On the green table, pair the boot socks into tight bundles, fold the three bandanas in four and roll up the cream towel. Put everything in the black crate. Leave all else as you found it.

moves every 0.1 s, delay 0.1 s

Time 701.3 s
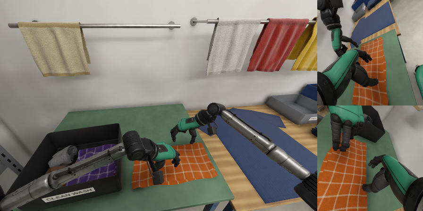C533 R528617355498600501402498521066t515506624i524587625m507588625r490540566l479539560e597578280 L510617320502600502413503450066t515493625i523413626m507413625r490460566l479461559e411578269 E491531

R475506509499483498500 L521506508499518501500
R478509506500483498500 L518510507499518501500
R483514504500484499500 L514515505500516500500
R489521502500488500500 L510522502500512500500e514501504
R494524500500492500500 L505525500500507500500
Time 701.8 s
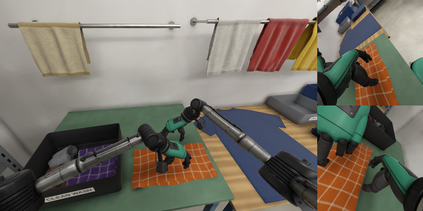C533 R517623359500600499400500492066t515506624i524587625m507588625r490540566l479539560e581577291 L519623323500600500402500479066t515493625i523413626m507413625r490460566l479461559e422576277 E491531

R497521499501496500500 L502520500500504500500
R499514499501498500500 L501514500500503500500
R500506499 L501506500
hold
R500500500
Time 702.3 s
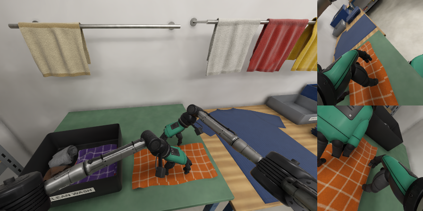C533 R516631359500600500401500486066t515506624i524587625m507588625r490540566l479539560e577579292 L520631323500600500401500485066t515493625i523413626m507413625r490460566l479461559e426578277 E491531

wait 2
R500501499 L500501500
R500503499 L500503500
R499505500 L500505499
R499506500 L500506499
R499507500 L500507499
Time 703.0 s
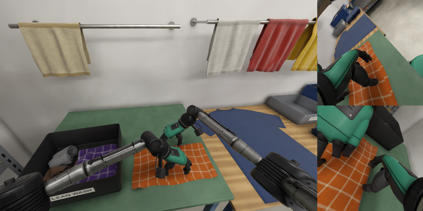C533 R516632359500600500401500487066t515506624i524587625m507588625r490540566l479539560e577579292 L520632323500600500401500485066t515493625i523413626m507413625r490460566l479461559e426578276 E491531

R499508499 L501508499
R499508500 L501508499
R499507500 L500508499
R499505500 L500506499
R499504500 L500504499500499499500
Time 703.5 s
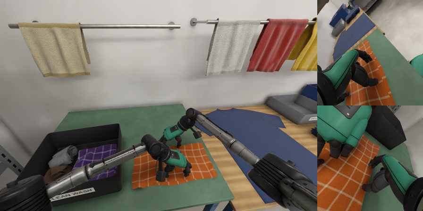C533 R515636359500600500401500487066t515506624i524587625m507588625r490540566l479539560e575580291 L520636323500600500401500485066t515493625i523413626m507413625r490460566l479461559e426580276 E491531

hold
hold
hold
hold
R500500500 L500501500
R500502499 L500502500
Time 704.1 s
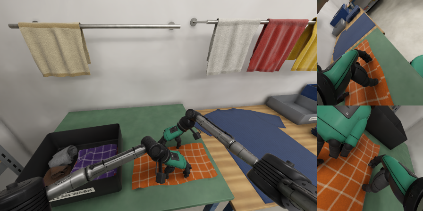C533 R515637359500600500401500487066t515506624i524587625m507588625r490540566l479539560e575581291 L520637323501600500401501484066t515493625i523413626m507413625r490460566l479461559e426581275 E491531

R500504499 L500504500
R500505500 L500504500
R500505500 L500505500
L500505500
R501504500 Lm499500500
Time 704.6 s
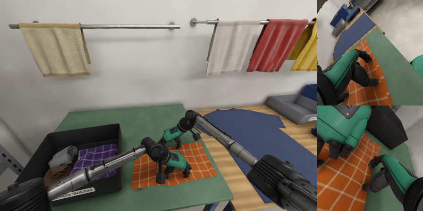C533 R515638359500600500401500487065t515507624i524587625m507587625r490540566l479539560e575581292 L521638323501600500401501484066t515494625i523413626m507413625r490460566l479461559e427581275 E491531

R501504501 Li501499500
R501505501 L499505500
Rt500499500
hold
Rm499501501
hold
Rt500502501i500498501m499499501 Lt501498500i501501500m500501501
Rt500506500i500495500m500495500 Lt500495500i500504500m500505500
Rt500505500 Li500505500
Rt500504500m500495500 Lt500495500i500505500m500505500
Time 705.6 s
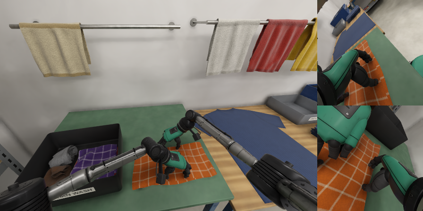C533 R515638359499600500401499486062t515508625i523585625m506585625r490540566l479539560e574581292 L521638323501600501401501484064t515494624i524415625m506415625r490460566l479461559e427581275 E491531

Rt500505500i500495500m500495500 L499505500t501495500i500505500m500505500
Ri500495500 Lt501495500i500505500m500505500
Ri500495500m500496500 Lt501495500i500505500m500505500
Rt500505500i500495500m500496500 Lt500495500i500505500m500505500
Ri500495500m500496500 Lt500495500i500505500m500505500
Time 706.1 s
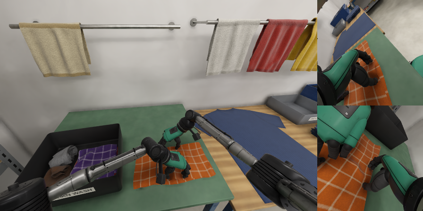C533 R515638359500600500401500487053t515511624i523580625m506579625r490540566l479539560e574581292 L521638323501600501401501484054t515490624i523421625m506421625r490460566l479461559e427581275 E491531

Rt500505500m500496500 Lt500494500i500505500m500505500
Rt500505500i500495500m500496500 Li500505500m500505500
R501504500m500496500 Lt501495500i500505500m500505500
Rt500505500i500496500m500496500 Lt501495500i500505500m500505500
R502505500t499505500i500496500m500496500 Lt501495500i500504500m500505500
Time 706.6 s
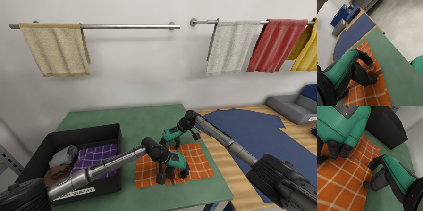C533 R515638359500600500401500487043t515516624i523574625m506573625r490540566l479539560e574581292 L521638323501600501401501484043t514485624i523427625m506428625r490460566l479461559e427581275 E491531

Rt500505500i500496500m500496500 Lt501495500i500504500m500505500
Rt500505500i500496500m500496500 Lt501495500i500504500m500505500
Rt500505500i500496501m500496501 Lt501495500i500504500m500505500
Rt500505500m500496501 Lt500495500i500504500m500505500
Rt500506500i500495500m500495500 Lt500495500i500504500m500505500
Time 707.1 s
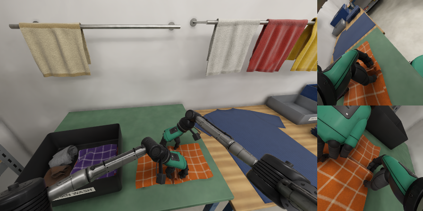C533 R515638359500600500401500487033t516520625i523569626m506567625r490540566l479539560e574581292 L521638323501600501401501484031t515481624i523434625m506435625r490460566l479461559e427581275 E491531

Rt499506500i500494500m500494500 L499505500t500495500i501504500m500505500
Rt499506500i500494500m500494500 Lt501495500i501504500m500505500
Rt499506500i500494500m500494500 Lt501494500i500504500m500505500
Rt500506500i500494500m500494500 Lt501494500i500504500m500505500
R501505501t500507500i500494500m500494500 Lt501494500i500504501m500505500
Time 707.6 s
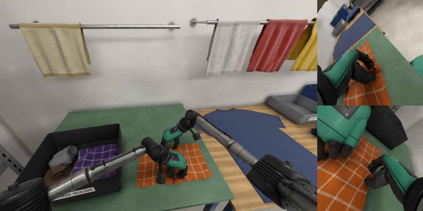C533 R515638359500600500401500487018t515527625i523562626m506559626r490540566l479539560e574581292 L521638323501600501401501484021t514476625i524440625m506442626r490460566l479461559e427581275 E491531

Rt499507499i500494499m500494499 Lt501493500i500504501m500506500
Rt499508499i500493499m500494499 L499505500t501493500i500505500m500506500
R501505500t499503499m500494499 Lt500493500i500506500m500506500
Ri500495500m500494500 Lt500491499i500507499m500507499
Ri500495500m500495500 Lt501497499i500506499
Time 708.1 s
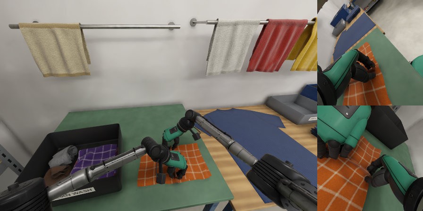C533 R515638359500600500401500487005t516532625i524553625m507551625r490540566l479539560e574581292 L521638323501600501401501484008t514471625i524447626m506449626r490460566l479461559e427581275 E491531

Ri500495500 Lt502493498i500502499m500503498
Rt499503499i500498499 Lt502488497i499504498m499504497r500500499l500500499
Rt499509498i499497499m499496498r500500499l500500499 Lt502483496i498505498m499506497r500500497l500500497
Rt500514496i498496498m499494497r500500497l501500497 Lt503483496
R502505501t500517496i498495498m499493497 Lt503485496r500500497l501500497
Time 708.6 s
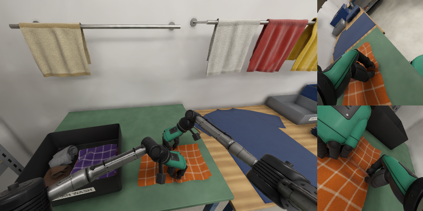C533 R515638359500600500401500487002t516531625i524548625m506547625r490540566l479539559e575581292 L521638323501600501401501484001t513467624i524451625m506451625r490460564l479461558e427581275 E491531

Rr500500497l501501497 Li498506498r500500497l501499498
Rr500500497l501500497 Lm499507497l501499498
Rt500517495i499495498m498494496 Lt503485496r500500497l500500498
Ri499494498r500500497l500500498 L500506500l500500498
Rl500500498 Lm500507496r500499497l500500498
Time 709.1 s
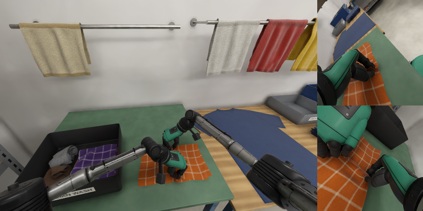C533 R515638359500600500401500487001t516532625i523548625m506547626r490540561l479539555e575581292 L521638323501600501401501484000t513466624i523451625m505451626r490460560l479460554e427581275 E491531

Rr500501497l500501498 Ll500499498
R501505501r500501497l500501498 L499505499
Li499507497r499499498l500499499
Rr500501498l500501499 Ll500499499
L500505500r500499499
Rr500501499l500501499 Lr500498499
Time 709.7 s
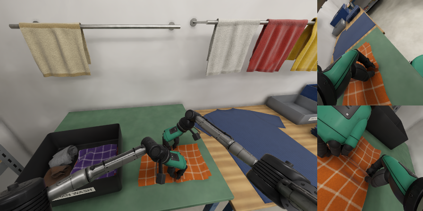C533 R515638359500600500401500487001t516532625i524548625m505547625r490541557l478541551e575581292 L521638323501600501401501484000t513466625i524451625m506451625r490458556l478458551e427581275 E491531

Rr500501499
hold
Rr499501499
R501504501
hold
R501505501
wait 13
R502500501 L500502499499501501500
R502496501 L500497499
R502489501 L501490500
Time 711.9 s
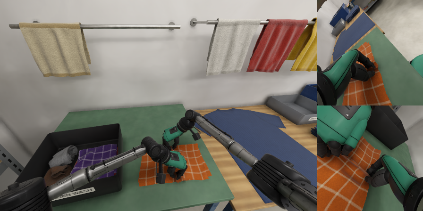C533 R515637358501600500401501487000t516532625i524548625m505547626r489543556l478542551e575581292 L521638323500600500401500484000t514465624i524452625m506451625r490457556l478458551e427581275 E491531

R501482500 L501483500499501500500
R500477500 L500478499
R500476500 L500476499
R500476500 L499476499
R500477500 L500477499
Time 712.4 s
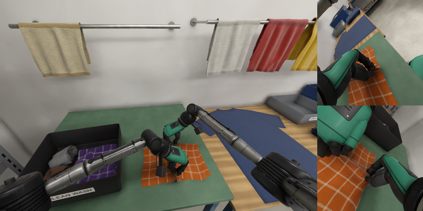C533 R515628358500600500401500487000t516532625i524548625m505547626r489543556l478542551e577579292 L521628323500600500401500486000t514465625i524452625m506451626r490457556l478458551e426578277 E491531

R500477500 L500477500
R500476500 L501477500
R500476501 L500476500
R500476500 L500476499
R499476500 L500477499
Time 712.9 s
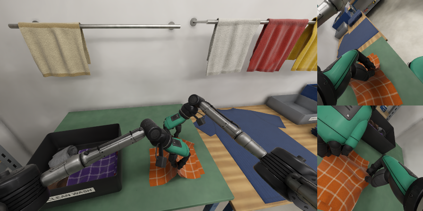C533 R515616359500600500401500487000t516532625i524548625m505547626r489543556l478542551e579576293 L520616323500600499401500486000t514465625i524452625m506451626r490457556l478458551e425574279 E491531

R500476500 L500476500
R500477501 L500477500
R500477501 L500477500
R499476501 L500476500
R500476500 L500477500
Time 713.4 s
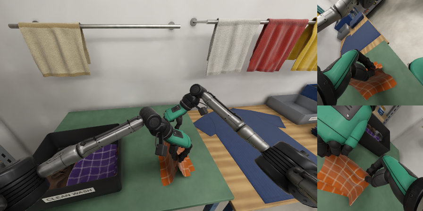C533 R515604359500600500401500487000t516532625i524548625m505547626r489543556l478542551e580573295 L520605323500600499401500485000t514465625i524452625m506451626r490457556l478458551e424570281 E491531

R500478500 L500479499
R500482500 L500482499e499489505
R500486501 L500485500
R500490501 L499490500
R500495500 L500495500
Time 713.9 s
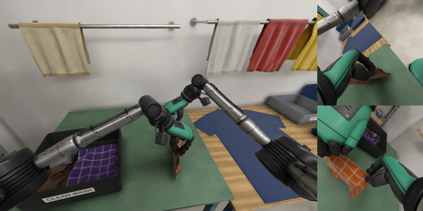C533 R515595359500600500401500487000t516532625i524548625m505547626r489543556l478542551e580569297 L520596323500600499401500486000t514465625i524452625m506451626r490457556l478458551e424565284 E491531

R500498500 L500498500
hold
hold
hold
hold
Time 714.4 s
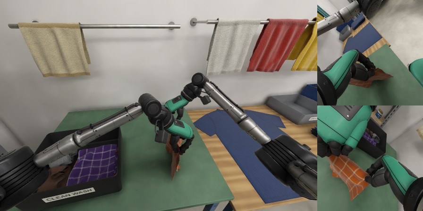C533 R515594359500600500401500487000t516532625i524548625m505547626r489543556l478542551e579569297 L520595323500600499401500486000t514465625i524452625m506451626r490457556l478458551e424565284 E491531

hold
B502501505
B507502519
B514505537
B521507553
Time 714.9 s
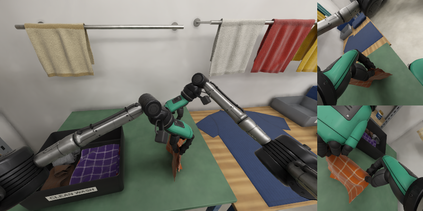C533 R515594359500600500401500487000t516532625i524548625m505547626r489543556l478542551e580569297 L520595323500600500401500486000t514465625i524452625m506451626r490457556l478458551e424565285 E491531

R497502504499499500500 B525509563
R497501503 B526510567
B524510563
B520507552
B513504536
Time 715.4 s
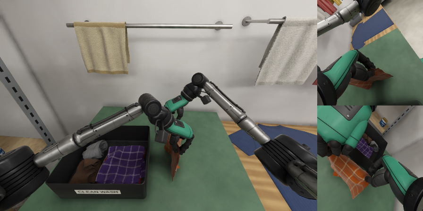C533 R515595359500600499401500486000t516533625i524548625m505547626r489543556l478542551e581569294 L520595323500600499401500486000t514465625i524452625m506451626r490457556l478458551e426565283 E491531

B506502517
hold
L502499497
hold
hold
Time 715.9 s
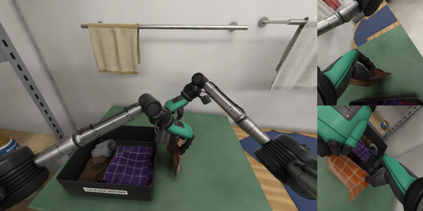C533 R515594359500600500401500486000t516533625i524548625m505547626r489543556l478542551e579569298 L520595323500600499401500486000t514465625i524452625m506451626r490457556l478458551e424565284 E491531

hold
R499498498500502500500 L497498498500501500500
R499495495500504500500 L495495494500503500500
R498493492500507500500 L492493490500504500500
R496492490500509500500 L489492489500505500500
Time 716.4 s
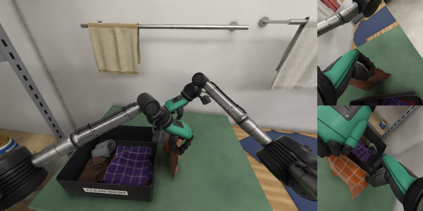C533 R515593358500600500401500490000t516533625i524548625m505547626r489543556l478542551e580569297 L519594322500600499401500488000t514465625i524452625m506451626r490457556l478458551e423565284 E491531

R493492489500510500500 L485492488500506500500
R491492489500510500500 L482491488500506500500
R491495490500508500500 L479493489500505500500
R489496491500505500500 L478496491500504500500
R486499493500503500500 L477499495
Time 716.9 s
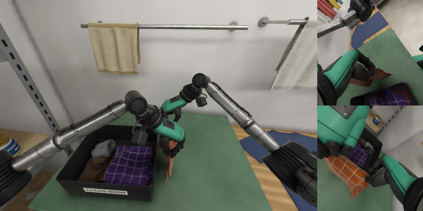C533 R511590352500600500400500505000t516533625i524548625m505547626r489543556l478542551e584571294 L511590316500600500400500497000t514465625i524452625m506451626r490457556l478458551e416564281 E491531

R482502497 L476502498
R478505500 L476505500
R477505502 L477505501
R477506503 L479506502
R477506503 L479507502
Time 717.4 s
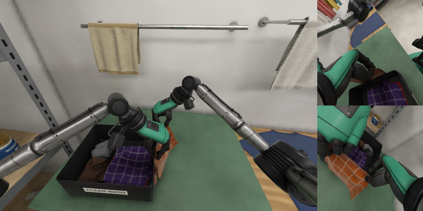C533 R501592351500600499400500507000t516533625i524548625m505547626r489543556l478542551e579573295 L499591316500600500400500498000t514465625i524452625m506451626r490457556l478458551e407565275 E491531

R477507503 L479508501
R477508502 L478508501
R479511502 L478510501
R479512501 L479512500
R480513501 L480513500
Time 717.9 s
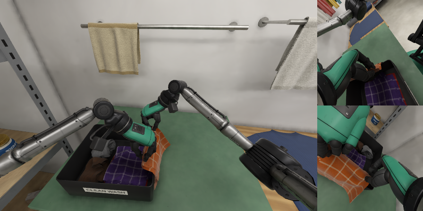C533 R490596353500600499400500507000t516533625i524548625m505547626r489543556l478542551e571573298 L488596317500600500400500498000t514465625i524452625m506451626r490457556l478458551e401566270 E491531

R480513501 L480514500m499508496
R481514502 L481515501
R482516502 L482516501
R483517501 L482517501e490499489
R485518501 L483518500
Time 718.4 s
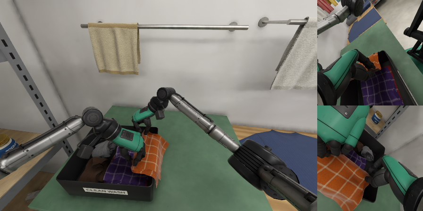C533 R480604353500600499400500507000t516533625i524548625m505547626r489543556l478542551e563575298 L478604317500600500400500499000t514465625i524452625m507451626r490457556l478458551e396568263 E491531

R485518501 L484518500
R486519501 L485519500
R485519501 L485519500t502485495
R485519501501500499500 L484519500
R484517502501500498500 L483519501500500499500
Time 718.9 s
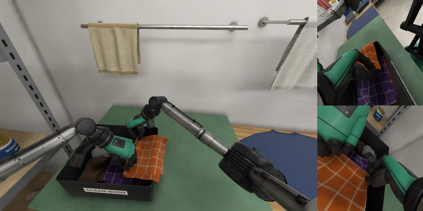C533 R472613353500600499400500507000t516533625i524548625m505547626r489543556l478542551e557577298 L470613318500600500400500499000t514465625i524452625m507451626r490457556l478458551e392569258 E491531

R484517502500500498500 L483518500500500498500
R484515502500500498500 L484516500500500497500
R486513501500500498500 L486514500500500497500
R490509501501500498500 L489511500
R493506501501500498500 L493507500500499499500
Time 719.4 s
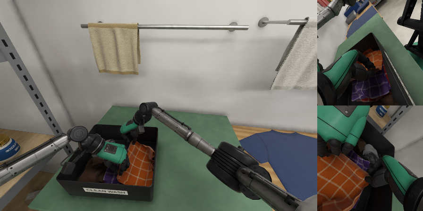C533 R465621354504600499400504507000t516533625i524548625m505547626r489543556l478542551e548576298 L463621318504600500400504499000t514465624i524452625m507451626r490457556l478458551e390570253 E491531

R497503501 L497504500
hold
L500500499
hold
hold
R499500501 L498501500500500499500
